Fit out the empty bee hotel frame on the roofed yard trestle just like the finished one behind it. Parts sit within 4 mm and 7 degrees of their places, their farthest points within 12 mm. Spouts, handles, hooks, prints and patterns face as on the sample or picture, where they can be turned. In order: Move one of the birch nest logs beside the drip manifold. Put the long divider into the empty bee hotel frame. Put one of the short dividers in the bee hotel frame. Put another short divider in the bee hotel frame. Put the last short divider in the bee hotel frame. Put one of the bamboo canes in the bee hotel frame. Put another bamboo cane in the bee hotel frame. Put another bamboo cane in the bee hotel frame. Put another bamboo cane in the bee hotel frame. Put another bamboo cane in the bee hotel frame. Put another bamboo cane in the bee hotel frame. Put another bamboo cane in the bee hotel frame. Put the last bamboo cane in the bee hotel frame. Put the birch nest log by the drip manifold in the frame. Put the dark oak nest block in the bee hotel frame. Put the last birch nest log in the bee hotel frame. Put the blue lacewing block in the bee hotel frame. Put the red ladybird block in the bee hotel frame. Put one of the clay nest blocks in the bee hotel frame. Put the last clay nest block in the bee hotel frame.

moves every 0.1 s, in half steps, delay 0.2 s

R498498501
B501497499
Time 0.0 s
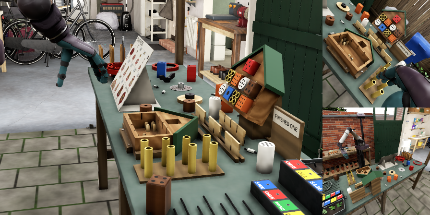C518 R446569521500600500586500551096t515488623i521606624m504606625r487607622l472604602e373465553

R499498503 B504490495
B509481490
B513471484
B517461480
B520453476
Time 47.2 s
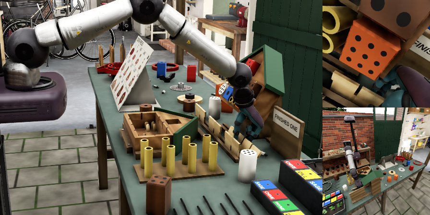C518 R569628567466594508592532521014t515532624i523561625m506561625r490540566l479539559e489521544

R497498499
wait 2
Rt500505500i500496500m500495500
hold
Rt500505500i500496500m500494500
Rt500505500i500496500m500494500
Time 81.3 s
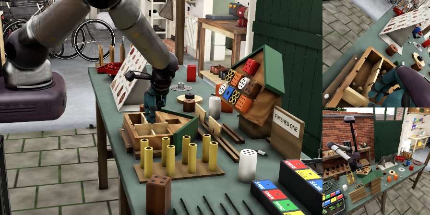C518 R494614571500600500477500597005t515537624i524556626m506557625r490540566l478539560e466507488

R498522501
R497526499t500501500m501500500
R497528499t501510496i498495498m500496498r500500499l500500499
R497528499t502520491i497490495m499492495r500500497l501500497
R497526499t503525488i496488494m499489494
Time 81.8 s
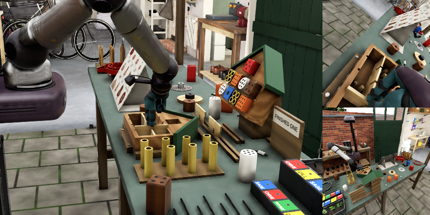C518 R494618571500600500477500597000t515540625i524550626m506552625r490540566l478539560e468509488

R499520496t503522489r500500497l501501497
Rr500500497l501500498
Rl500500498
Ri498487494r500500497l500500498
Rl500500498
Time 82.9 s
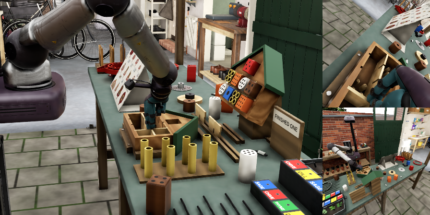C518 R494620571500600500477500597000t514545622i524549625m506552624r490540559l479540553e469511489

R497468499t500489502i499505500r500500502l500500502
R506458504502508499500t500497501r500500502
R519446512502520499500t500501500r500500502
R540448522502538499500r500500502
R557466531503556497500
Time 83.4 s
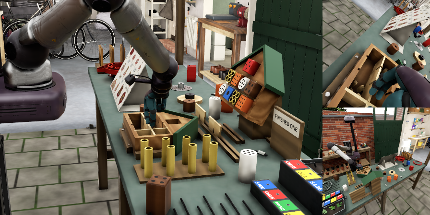C518 R494616571500600500478500598019t515529625i524563625m506563625r490540564l479539559e467508488

R569486539503568497500
R574496542505572496500
R574498542505574496500
R574500542505574496500
R574500542505576496500
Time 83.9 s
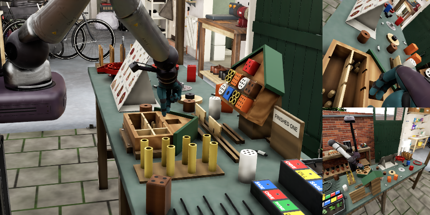C518 R507609578502600502519498598018t515530624i523563625m506563625r490540566l479539559e466499496

R575500544503576497500
R576500541503574497500
R576500541502574495500
R578500540502574495500
R578500540502572495500e477496688
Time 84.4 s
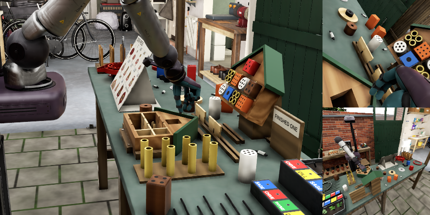C518 R523609588504600503569495572018t515530624i523563625m506563625r490540566l479539559e469490521

R582504539502564495500e479516675
R585518536502550495500
R578526530501532496500
R560526519
R536518511499506498500
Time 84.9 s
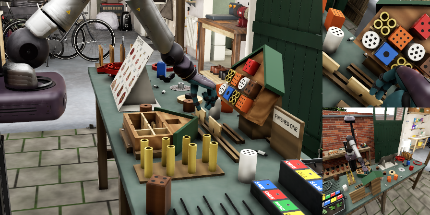C518 R541611596508600503595491530018t515530624i523563625m506563625r490540566l479539559e466490558

R515508501
hold
R499500498
hold
hold
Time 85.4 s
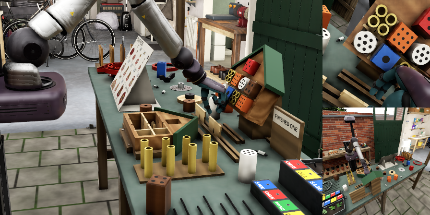C518 R550615599509600502597490523018t515530624i523563625m506563625r490540566l479539559e467497569

R499508498
R501522497
R503542497
R506556498
R506552498
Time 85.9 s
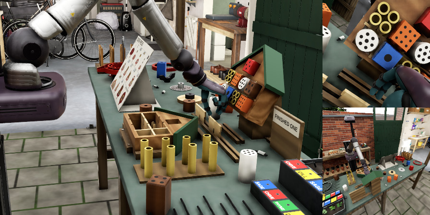C518 R550617599510600502597490523018t515530624i523563625m506563625r490540566l479539559e468498569

R504540499
R502520499
R499508498
hold
hold
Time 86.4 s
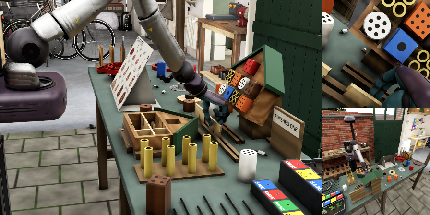C518 R552626600510600502597490523018t515530624i523563625m506563625r490540566l479539559e475505566

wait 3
R499498496
hold
hold
Rt500505500i500495500m500495500
hold
Rt500505500i500495500m500495500
Rt500505500i500495500m500495500
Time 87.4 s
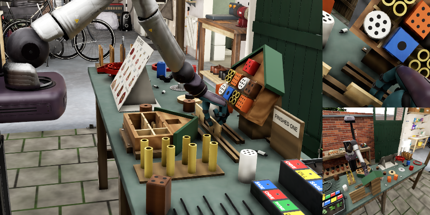C518 R551627599510600502597490523013t515533625i523561625m506561625r490540566l479539559e475505566

Rt500505500i500495500m500495500
Rt500505500i500495500m500495500
Rt500502499i500499499m500499499
R497500497t501512496i499495498m500495497r500500499l500500499
Rt502522491i498491496m500491495r500500497l501500497
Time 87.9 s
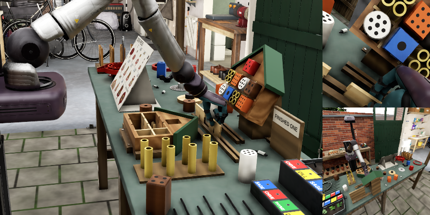C518 R551626599510600502597490523003t515537625i524555626m506555626r490540566l479539559e475505566

Rt503528487i497487494m499488493
Rt503526488r500500497
Rt503526488i497486494m499487493r500500497l501500498
Rl500500498
Rr500500497l500500498
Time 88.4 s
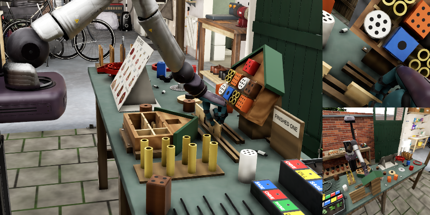C518 R551627599510600502597490523000t515539624i524555625m506555625r490540562l479539557e475505566

Rr500500497l500500498
hold
Rl501499500
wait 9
R499484498
R497468497
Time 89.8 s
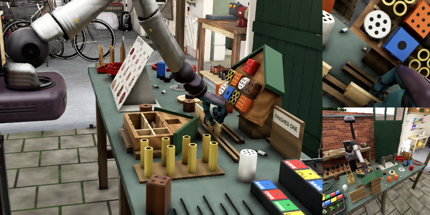C518 R551627599510600502597490523000t516539624i525554625m509554625r491540558l479538554e475505566

R492442496501500496500
R481420494501498491500
R462400488505496483500
R441392483507490476500
R424412478504472482500
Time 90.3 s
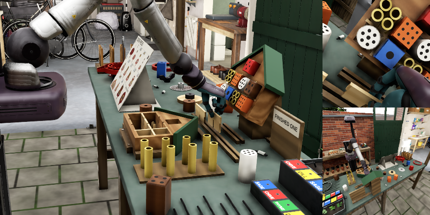C518 R550616599513599503596487523000t516539624i525554625m509554625r491540558l479538554e471499565

R418442478499450492500
R419474480495434504500
R423490480491426510500
R425498480489424512500
R425500480489424512500
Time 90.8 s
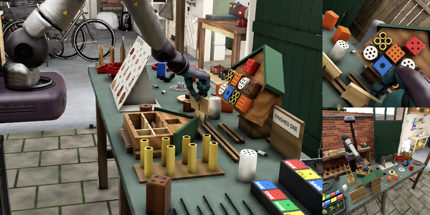C518 R534602595519598509584479551000t516539624i525554625m509554625r491540558l479538554e465486541

R427500479490424514500
R428498481490424514500
R429498480491424512500e512566390
R428498481491424512500e513562415
R428498483492424513500
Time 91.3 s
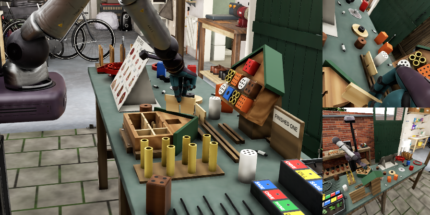C518 R517602591505600506544492590000t516539624i525554625m509554625r491540558l479538554e467493510

R426502484490426514500
R426512484490432514500
R426520484491440512500
R440526487494460508500
R459526491
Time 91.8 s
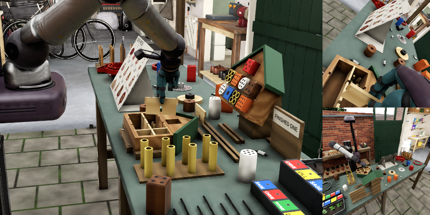C518 R501603587495600499491501600000t516539624i525554625m509554625r491540558l479538554e470504497

R479520495
hold
hold
hold
hold
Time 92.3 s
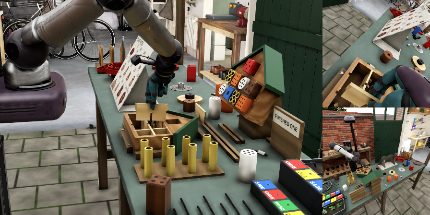C518 R494607586493600496478502597000t516539624i525554625m509554625r491540558l479538554e472508496

hold
hold
R498498501
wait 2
R492502501497502499500
R487504500497504497500
R484506502497504497500
R484506502497504497500
R487506500497504497500
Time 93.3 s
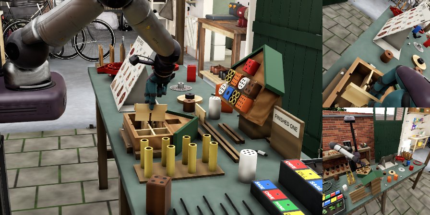C518 R493608586493600495479503598000t516539624i525554625m509554625r491540558l479538554e472507497

R494506500
R497506499
R499506498
R500504500
R502502499
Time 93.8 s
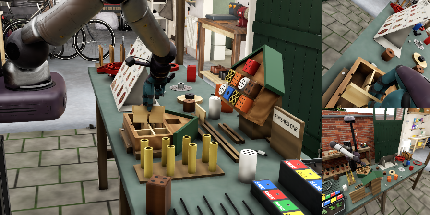C518 R492609586495600494481505598000t516539624i525554625m509554625r491540558l479538554e472505499

hold
R500500500499500498500
R497500499501498496500
R496502499502498493500
R493504498
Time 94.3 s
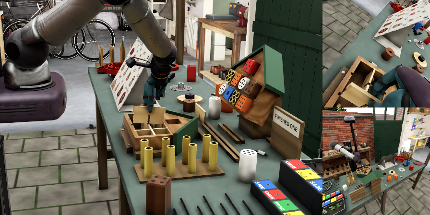C518 R492610586495600494481505598000t516539624i525554625m509554625r491540558l479538554e472505499

R493506498502500493500
R493508498502500493500
R493508498501500491500
R493506498
hold
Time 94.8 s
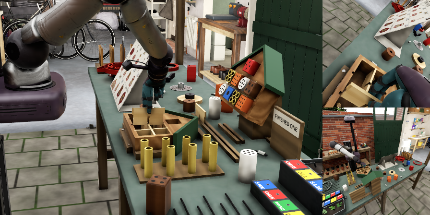C518 R491611586500600495481505598000t516539624i525554625m509554625r491540558l479538554e472504499

R497500499502498499500
hold
hold
hold
R497506499
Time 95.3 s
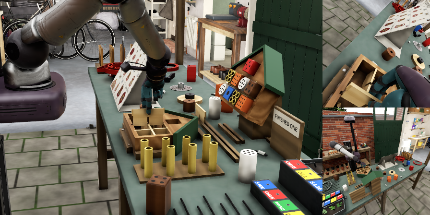C518 R491612586502600496480505598000t516539624i525554625m509554625r491540558l479538554e471504498

R497512499
R497520499
R497524499
R497526499
R497524499
R497520499
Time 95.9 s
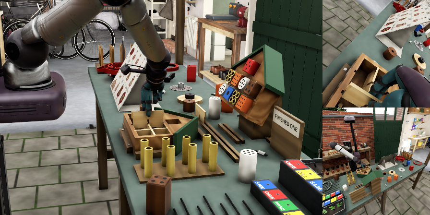C518 R491614586502600496480505598000t516539624i525554625m509554625r491540558l479538554e473506499

R498516501
hold
R499506503
R498506505
R498508505
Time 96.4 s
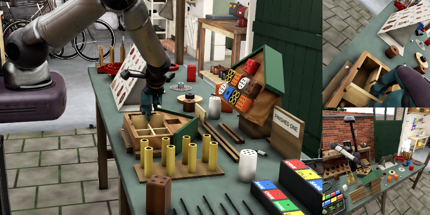C518 R491618586502600496480505598000t516539624i525553625m509554625r491540558l479538554e474508499

R498508505
hold
R499508498506500500500
R499508492511500502500
R500510489516500503500
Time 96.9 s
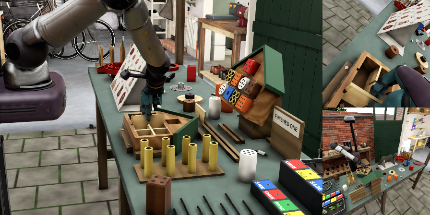C518 R490618587502600496480505598000t515538624i524553625m509553624r491540558l479538554e475508500

R500512489514500504500
R501516491512500504500
R500520494510500503500
R501520496
hold
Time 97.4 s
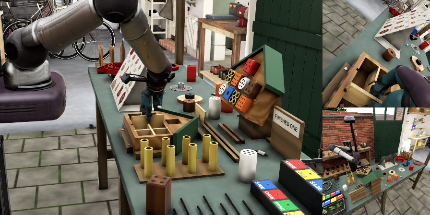C518 R491618586500600505480495598000t515538624i524553625m509554624r491540558l479538554e474515491

hold
hold
R499506498
R499502498
R499498498
R499496498
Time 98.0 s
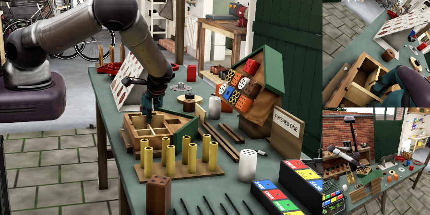C518 R491619586499600507480493598000t514538624i524553625m509554624r491540558l479538554e474518489

R499496498
R497496499
hold
hold
R497500503483506495500
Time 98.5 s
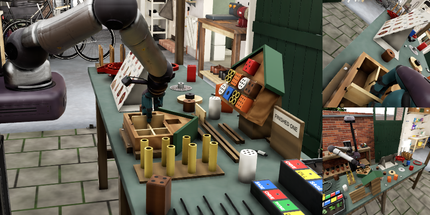C518 R491619585499600507480493598000t514538624i524553625m509554625r491540558l479538554e474518489

R494502506469510490500
R494504508469508490500
R496506506
R498506501
R498506501
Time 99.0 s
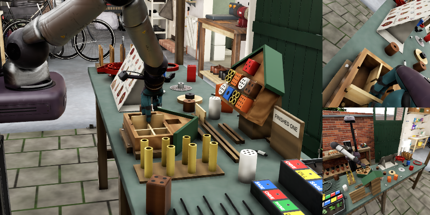C518 R490619586504600493484508598000t514538624i524552625m509554624r491540558l479538554e474506502

R497506503
hold
R497506503
hold
R499508496507500502500
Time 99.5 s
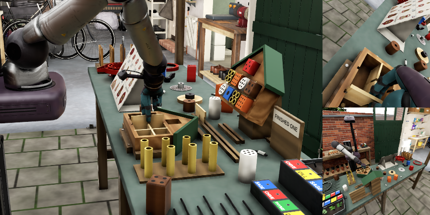C518 R490619586504600491485509598000t514538624i524552624m509553624r491540558l479538554e474504505

R499508492514500504500
R500510489517500505500
R500512489516500503500
R499516492511500502500
R500520494510500503500
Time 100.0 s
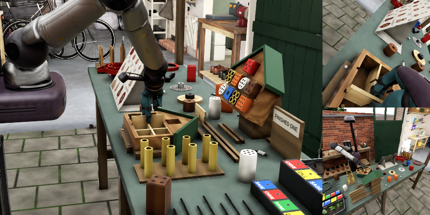C518 R490619586503600498485502599000t513538624i524552624m509553624r491540558l479538554e474508499

R500520494
hold
R499518496t503518493l500499500
Ri497490496m498491496
hold
hold
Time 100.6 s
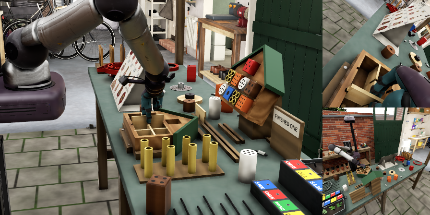C518 R490620586501600503485497599000t513538624i524552624m509554624r491540558l479538554e474514493

R499514496m497491496
R499510496t502512497
R499504496
R499498496
R501494496
R499492498
R499492498t503515496i498492497
hold
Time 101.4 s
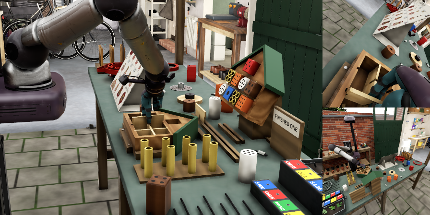C518 R490620585501600503485497599001t512536625i523551624m508553624r491540558l479538554e474513493

Rt503516495i498493497m498493496
hold
hold
R498502507476508493500e507442574
R496508514453516487500e504390656
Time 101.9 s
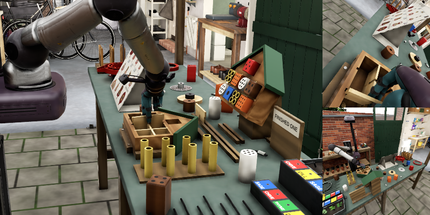C518 R491619585501600503485497599001t512536625i523551625m508553624r491540558l479538554e473513492

R496508518449518486500e497384679
R496508514469512490500
R499506504
R499504503
R499504503
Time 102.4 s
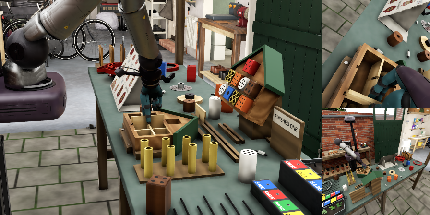C518 R490620587507597478495523597001t512535625i523550624m508552624r491540558l479538554e473497516

R498504505
R498504507
R498504505500500500500
R499504503503500501500
R501504496510500503500
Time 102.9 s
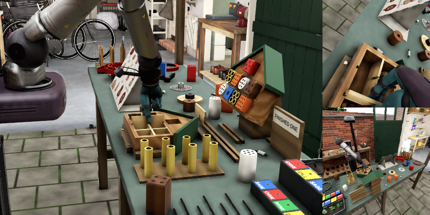C518 R490620587507597477495523597001t512534625i523549624m507552623r491540558l479538554e473496519

R499506492516500503500
R500506489517500505500
R499510490514500504500
R499516492511500502500
R498518494t503511497
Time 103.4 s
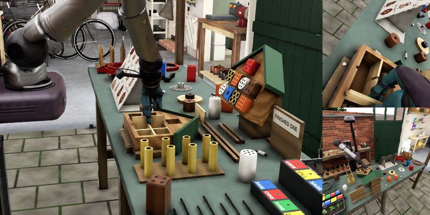C518 R491620587505599484495516599001t512535625i523549624m508552624r491540558l479538554e474499512

Rt503512497
R499520496
R501520496503498503500
hold
hold
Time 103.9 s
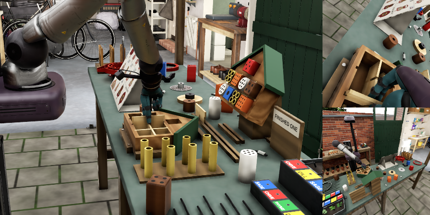C518 R491620587505599487495513599001t512535625i523549624m508552624r491540558l479538554e474502508

Rt501507498
R498518494
R498514494
R500510494
R500502494
R500498494t501505499
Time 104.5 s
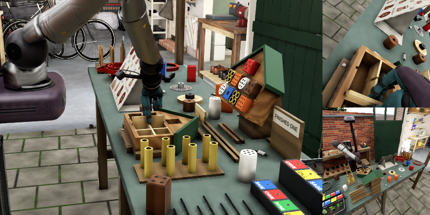C518 R491620587505599487494513599001t511534625i523549624m507552623r491540558l479538554e475503508

R499494496
R497492497t501506499
hold
Ri499496498
Rt501508498m499496498
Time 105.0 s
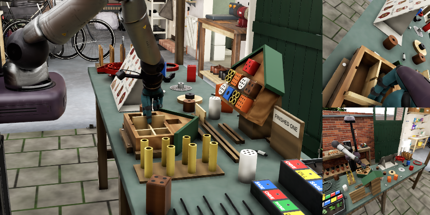C518 R491620586504599488494512599002t511533625i523548624m507551623r491540558l479538554e474503506

R499498498
hold
R499502503490502497500
R496506508471502491500
R498508511466502489500
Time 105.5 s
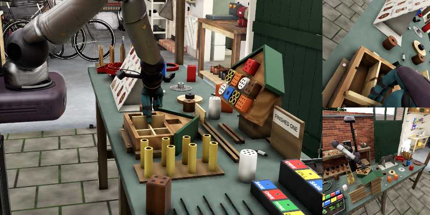C518 R491620586504599489494512599002t511533625i523548623m507551623r491540558l479538554e474503505

R499510509
R499508503490500495500
R500506500
R499504503
R498504505
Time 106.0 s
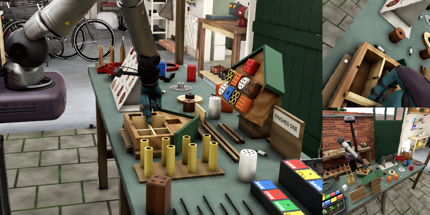C518 R491621587509596473496528596001t511532626i522547623m507550622r491540558l479538554e472493525

hold
Ri500499500
R500504500504500501500m500499499
R501504496511500502500
R502504493516500503500
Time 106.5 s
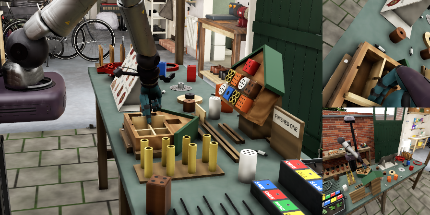C518 R490621588510596472496528596002t511531626i522546622m507549622r491540558l479538554e472493527

R501506491517500505500
R501510491514500504500
R500518494512500504500
R501520496
R501522496t501507499
